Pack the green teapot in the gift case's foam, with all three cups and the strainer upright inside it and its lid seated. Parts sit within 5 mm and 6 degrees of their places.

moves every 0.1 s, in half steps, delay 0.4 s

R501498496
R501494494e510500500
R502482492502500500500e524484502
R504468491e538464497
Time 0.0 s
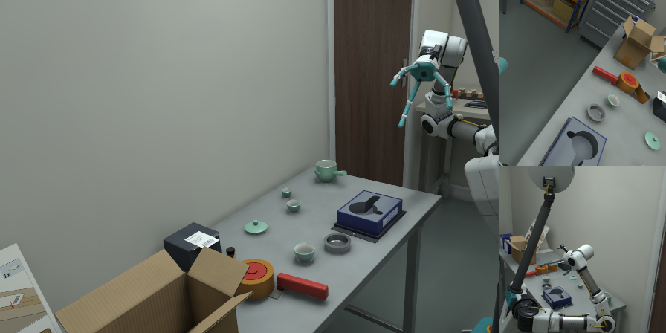C522 R613592578456548424415505552175t500404700i583548700m417548700e670636670

R506452491e547448493
R504440493502500500500e546440489
R501434494e541436485
R499434494e537440484
R499440496e535446484
R501444496e533450483
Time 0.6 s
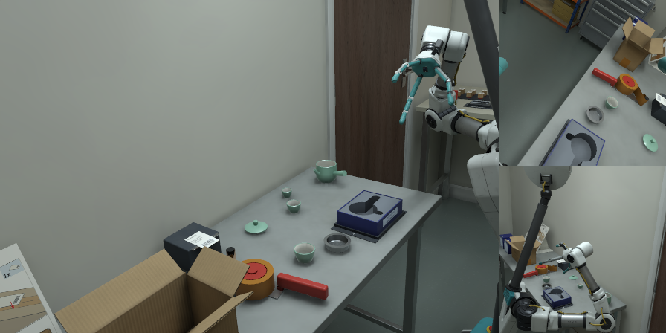C522 R613588577456549424415504552175t500404700i583548700m417548700e674629670

R499444498e531450483
R499444498e531450483
R499442498e529448484
R498446500e526450486
R498450500e524456487
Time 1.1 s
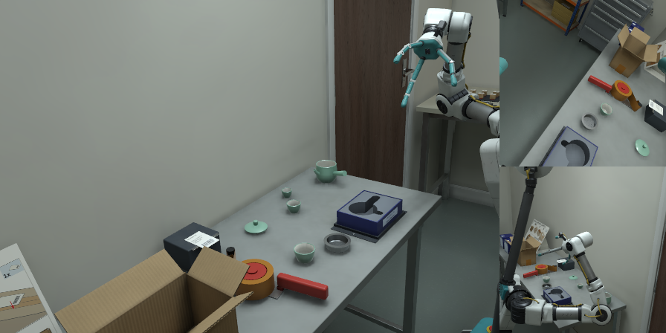C522 R614574576456549424415504552175t500404700i583548700m417548700e681614666

R496452499e522458487
R496450499e522456487
R497450497500500500500e522456487
R496452499e522456487
R496460501498500500500e523462489
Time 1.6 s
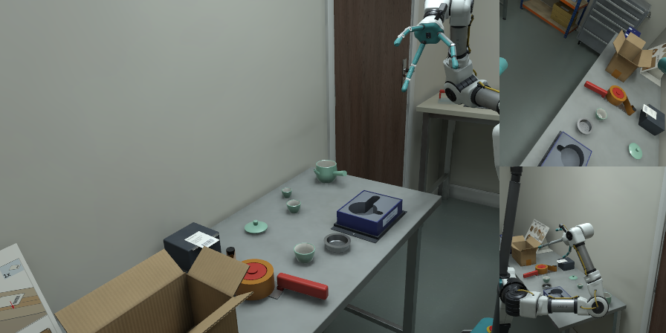C522 R614563576456549424415504552175t500404700i583548700m417548700e686602662

R496472501e520472493
Re516486496
R498494500
hold
hold
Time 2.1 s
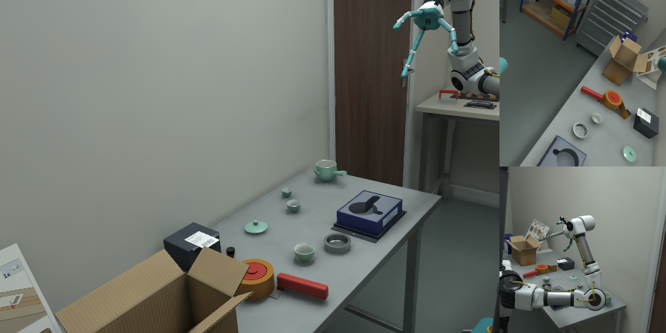C522 R613552577456548424415504552175t500404700i583548700m417548700e690591659

hold
B501503500
B503511500
B507524500
B510537500
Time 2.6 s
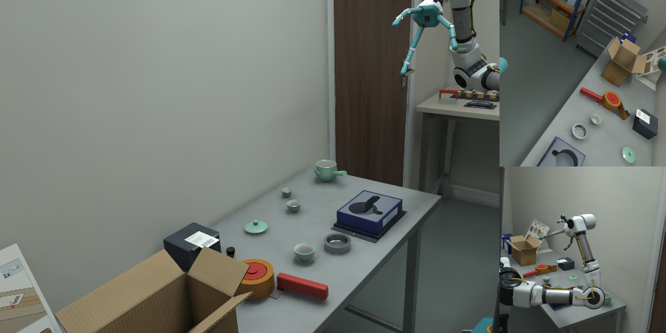C522 R613551578456548424415505552175t500404700i583548700m417548700e691589658

B513548500
B516556501
B517561501
B518562500
B517560500
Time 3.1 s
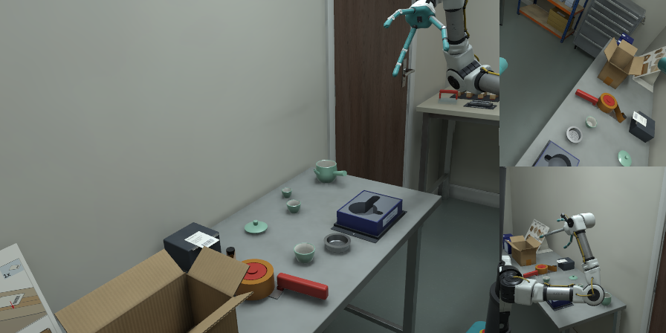C522 R603551573456547424415504552175t500404700i583548700m417548700e682589654

B517557500
B514551501
B512542501
B509531500
B506519500
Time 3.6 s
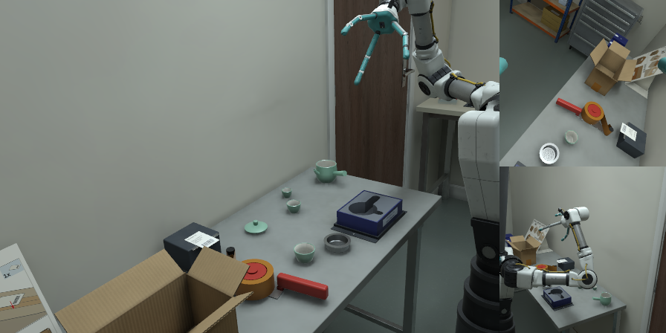C522 R574551558457548424415505552175t500404700i583548700m417548700e653589640

hold
hold
hold
hold
hold
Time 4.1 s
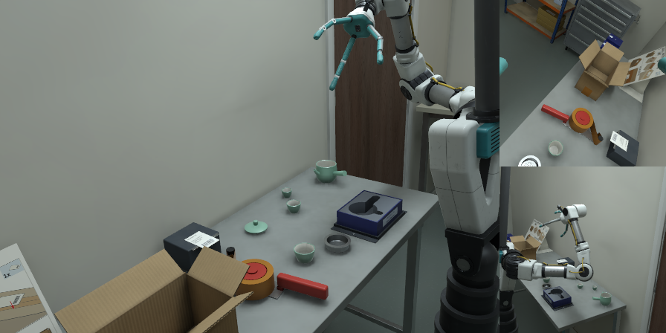C522 R555551548457548424415505552175t500404700i583548700m417548700e636590631

hold
hold
hold
hold
hold
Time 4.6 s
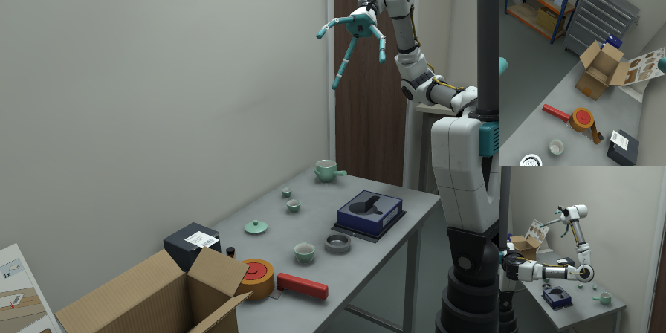C522 R557551550456548424414504552175t500404700i583548700m417548700e635590631

R477508503501506504500t500504500i497498500m503498500
R450518510500514508500t500509500i492495500m508495500
R414534522501524515500t500512500i490494500m510494500
R390544530502530519500t500511500i490495500m510495500
R380548534504534526500t500511500i490495500m510495500
R382546535505534530500t500511500i490495500m510495500
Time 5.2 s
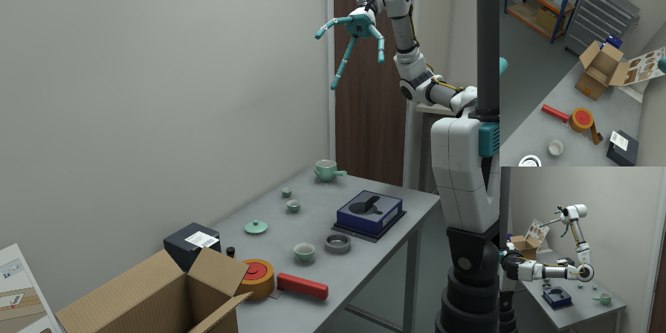C522 R555551550456548424415504552175t500405700i583548700m417548700e635589631

R395538534506532534500t500511500i491494500m509494500
R406530532506530534500t500511500i491494500m509494500
R419522529507528537500t500511500i491494500m509494500
R429516528509526537500t500511500i490495500m510495500
R440508524511522540500t500503500i496498500m504498500
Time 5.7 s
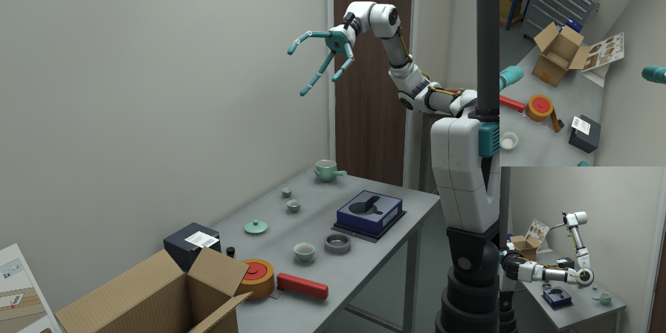C522 R532560557435541436428492568140t500424700i566538700m434538700e634598630

R449502524513520540500t500517499i478488499m522488499
R457496522516520543500t500503500i498498500m502498500
R465492524520520544500t500512499i486492499m514492499
R473486524525518549500t500494500i508505500m492505500
R477482525530518553500i505503500m495503500
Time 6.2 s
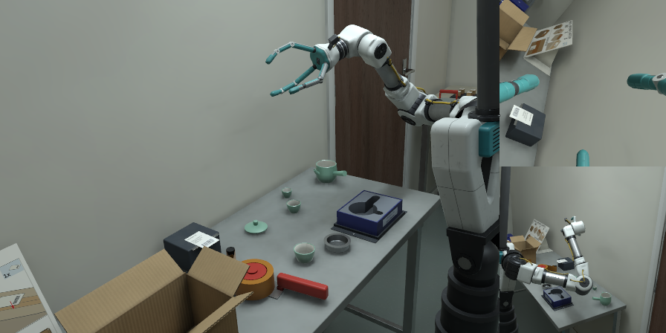C522 R513564566415523453447470580108t500440700i552530700m448530700e633611628

R485482527540516557500
R493484527548516557500
R502488527554514557500
R506494524559512554500
R508504525562510548500
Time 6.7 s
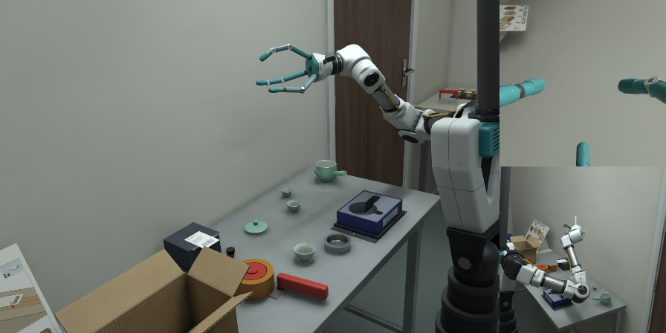C522 R505560573406499466473444578094t500445699i546527700m454527700e632625623

R513512524566508543500
R515520524565508537500
R517526525566506533500
R518534527565504528500
R521538532566502526500
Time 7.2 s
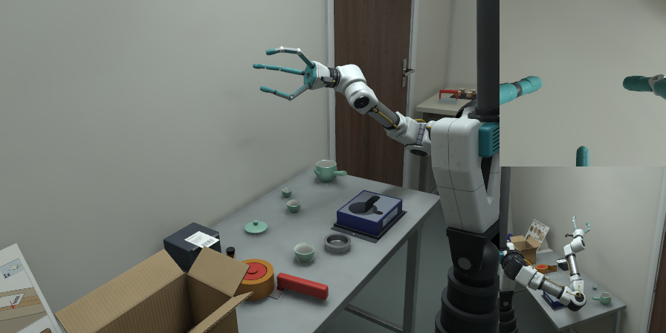C522 R505557579409473469509413549099t500444699i548528700m452528700e638635621

R524546537568502525500e570384532
R527552540571500522500e560392523
R533562543574496518500
R538570546577494515500
R543578550579492513500
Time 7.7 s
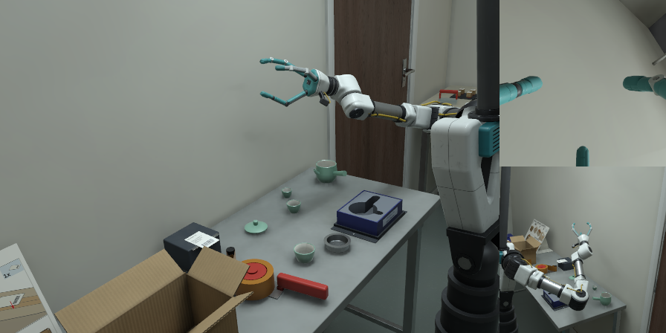C522 R509563585415469458534406502099t500444699i548528700m452528700e654618629

R547586551580488509500
R551592554580484503500
R553600554579482497500
R555608553579478490500
R554614550578476486500
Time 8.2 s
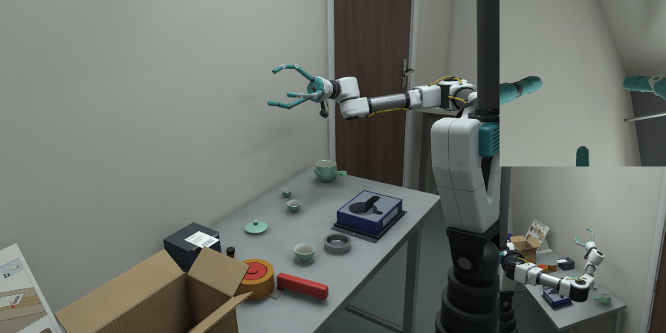C522 R516578594419484443547424455100t500444699i548528700m452528700e665599632

R552616550575472479500e486448499
R550618549572472475500e471448501
R548616549570472468500e465448500
R547618551569472463500e457446498
R546610557567474461500
